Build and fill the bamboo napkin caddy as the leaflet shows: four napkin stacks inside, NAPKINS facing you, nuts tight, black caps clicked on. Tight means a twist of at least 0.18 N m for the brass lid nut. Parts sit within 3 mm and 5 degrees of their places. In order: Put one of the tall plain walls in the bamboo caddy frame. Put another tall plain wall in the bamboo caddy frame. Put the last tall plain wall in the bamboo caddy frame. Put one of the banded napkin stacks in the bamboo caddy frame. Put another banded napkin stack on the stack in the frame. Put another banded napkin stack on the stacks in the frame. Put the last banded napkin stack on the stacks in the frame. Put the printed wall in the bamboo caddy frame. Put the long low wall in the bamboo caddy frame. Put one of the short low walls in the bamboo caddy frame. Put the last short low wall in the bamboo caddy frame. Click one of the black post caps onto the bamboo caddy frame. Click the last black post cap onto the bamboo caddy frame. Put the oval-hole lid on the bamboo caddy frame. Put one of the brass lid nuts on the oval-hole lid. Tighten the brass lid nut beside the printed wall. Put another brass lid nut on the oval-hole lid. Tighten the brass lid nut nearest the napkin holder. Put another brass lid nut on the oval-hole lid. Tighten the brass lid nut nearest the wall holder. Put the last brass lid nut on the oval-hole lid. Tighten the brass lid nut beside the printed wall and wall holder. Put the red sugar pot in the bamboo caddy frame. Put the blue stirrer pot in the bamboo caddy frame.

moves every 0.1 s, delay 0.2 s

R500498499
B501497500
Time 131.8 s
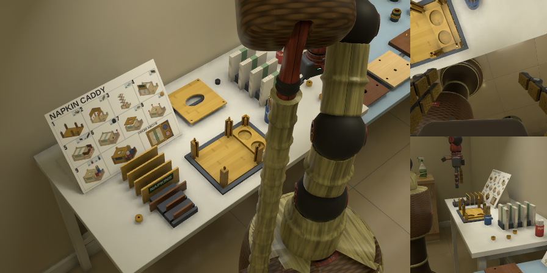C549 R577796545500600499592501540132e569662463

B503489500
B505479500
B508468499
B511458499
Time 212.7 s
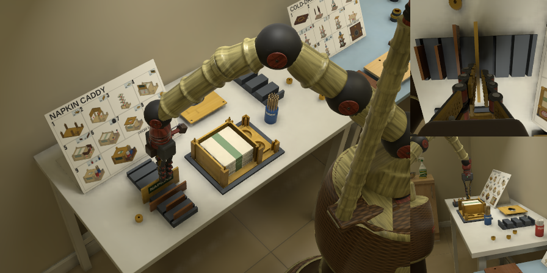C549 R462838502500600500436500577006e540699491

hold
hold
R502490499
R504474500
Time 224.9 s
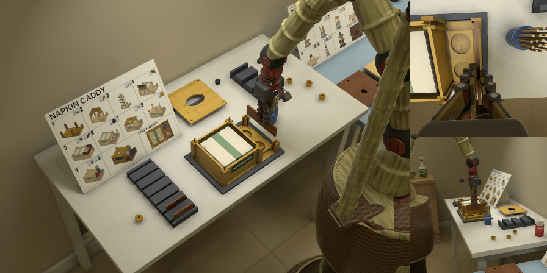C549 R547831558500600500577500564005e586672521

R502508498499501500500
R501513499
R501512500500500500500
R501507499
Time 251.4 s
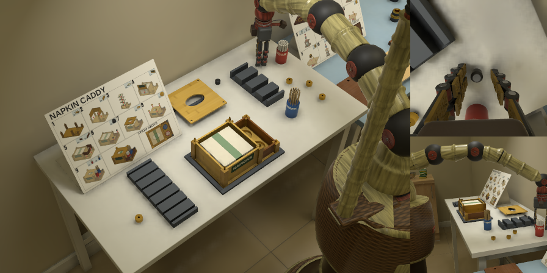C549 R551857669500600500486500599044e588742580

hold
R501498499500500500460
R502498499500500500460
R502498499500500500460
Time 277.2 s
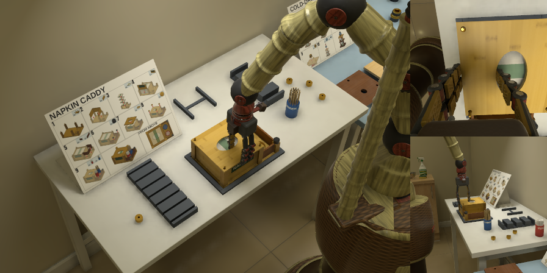C549 R524836524500600501436499577060e575677502

hold
R502499499500500500510
hold
hold
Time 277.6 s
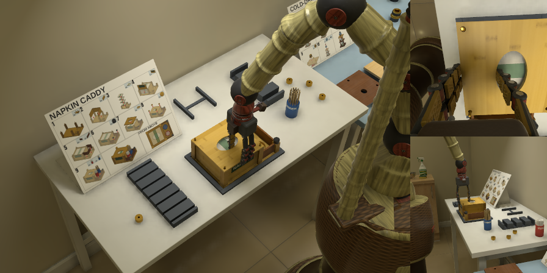C549 R524836524500600501437500577060e575677502

R502496499
R503484501
R505471504
R511463510
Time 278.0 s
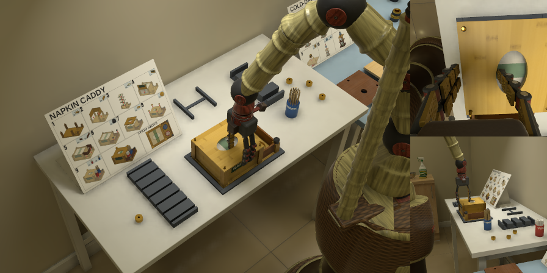C549 R524835524500600501436500577070e575677502

R519463517500501500500
R528470527
R534478534500501500500
R539488539
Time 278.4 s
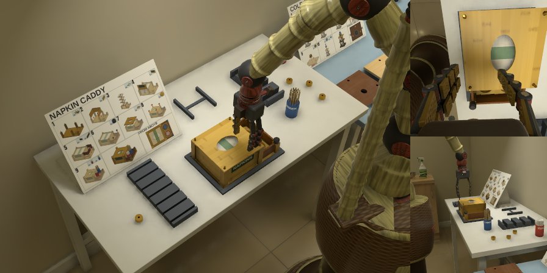C549 R529821529499600501437499578070e586669500

R542496541501501499500
R543502542501502499500e510499520
R542503542
R542504542501501499500
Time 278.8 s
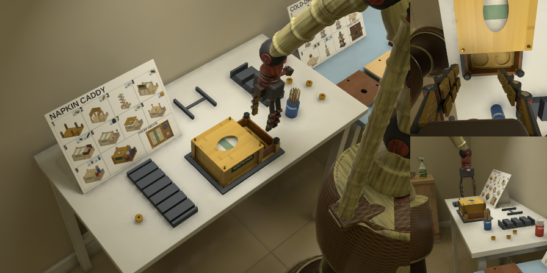C549 R546817547499600500438499578070e597666505

R543505542501501498500
R543504542
R543503542501501499500
R543504542
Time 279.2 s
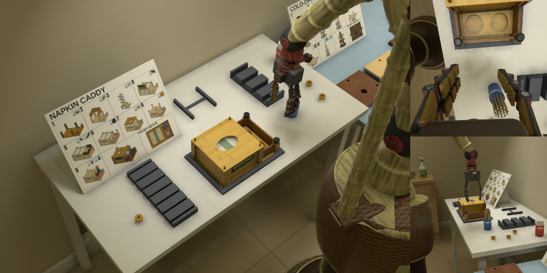C549 R563819565499600500439500579070e602666514

R543505542501501499500
R542506542502502499500
R542508541
R542511541501501499500
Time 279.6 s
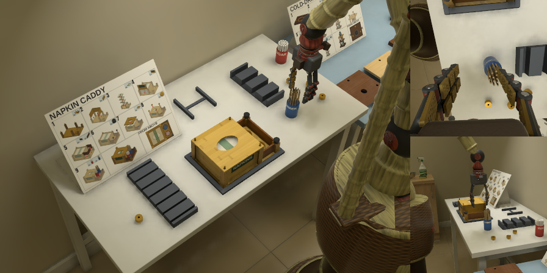C549 R580821583499600500440500580070e608669524

R541515541501501499500
R539522539
R536528536501501499500
R531536530501502499500
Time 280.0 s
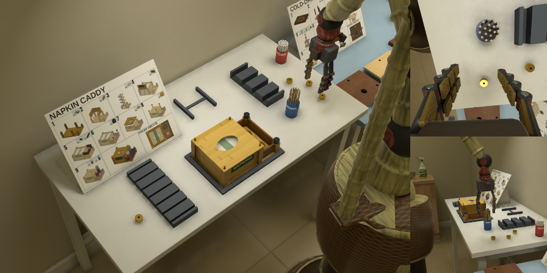C549 R597827601499600500441499581070e614674536

R525541524
R516541514
R507534506
R502520501
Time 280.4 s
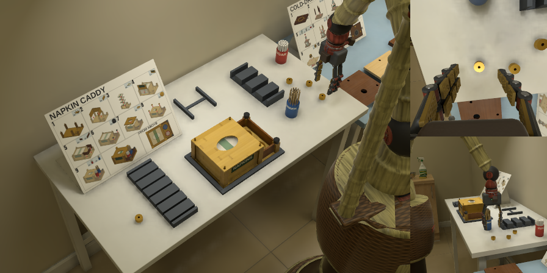C549 R609843613499600500443500582070e619686552

hold
hold
R500499498
hold
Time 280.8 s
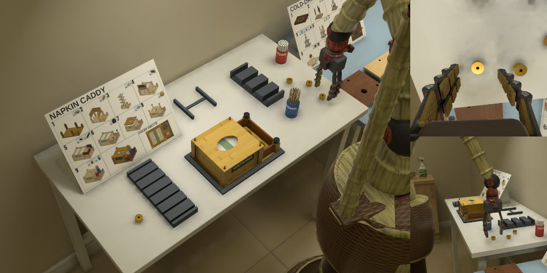C549 R610850615500600500443499582070e619693557

hold
hold
R499500499
hold
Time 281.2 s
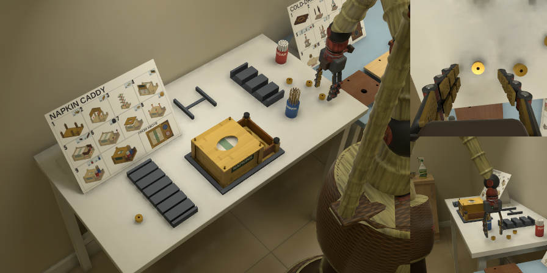C549 R610850614500600501443499582070e619693557

hold
hold
R499510497500500500476
R497520496
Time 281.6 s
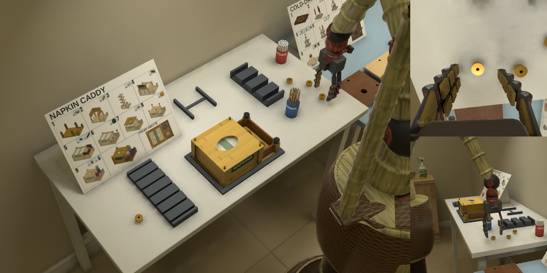C549 R610851614500600501443499582070e619693558

R497517496
hold
hold
hold
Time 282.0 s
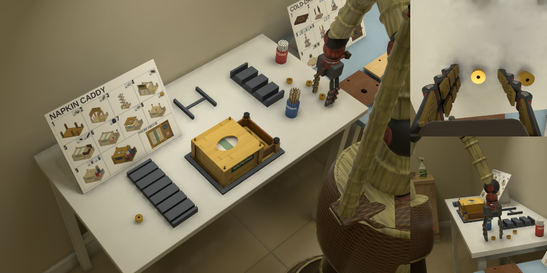C549 R609857614500600500443500582070e617697561

hold
hold
hold
hold
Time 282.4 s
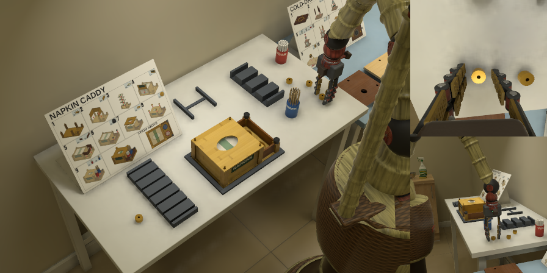C549 R609857613500600501443499582046e618697560

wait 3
R501498499
hold
hold
R500498499
hold
R500498499500500500467
hold
hold
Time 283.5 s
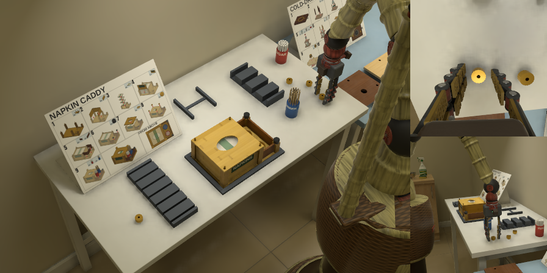C549 R609857613500600501443499582046e618697560

hold
hold
hold
hold
hold
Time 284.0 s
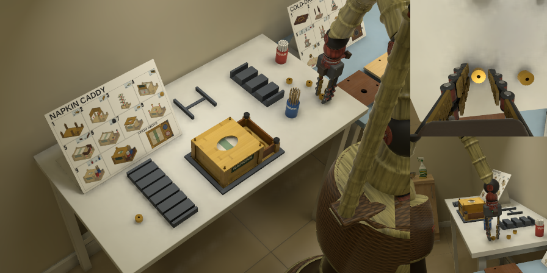C549 R609857613500600501443499582031e618697560

hold
hold
R500495499
R500481499500498500500
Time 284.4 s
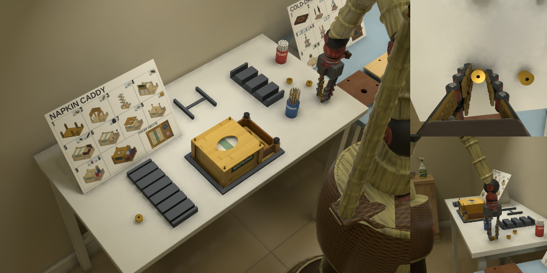C549 R609857613500600501443499582023e618697560

R500463498500494500500
R498449495500486500500
R494444492500479499500
R487449484499475499500
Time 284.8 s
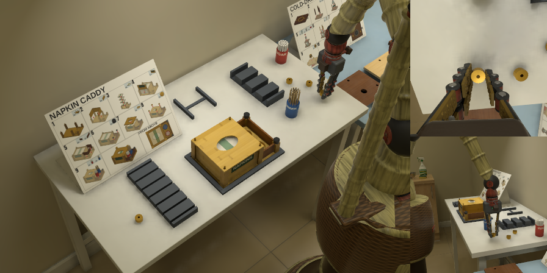C549 R609849613500600501439499580023e618691556

R479457475499474499500
R471468466499474500500
R465477459499474500500
R462487454499474500500
